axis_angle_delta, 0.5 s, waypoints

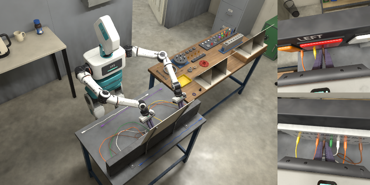R 665 28 56, 49 12 -86, -1 -99 -14, 11. L 686 363 56, 48 0 -87, 0 -100 0, 11. Base. Camera 1400 -822 1716, -50 45 -74, 63 77 4

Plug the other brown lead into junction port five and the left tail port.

right position: 1.3 0.0 -0.1; rotation: 0.21 -0.98 -0.01 0.8; gripper: 0.0
left position: 1.3 0.1 0.0; rotation: -0.02 -0.99 0.12 0.7; gripper: 0.0
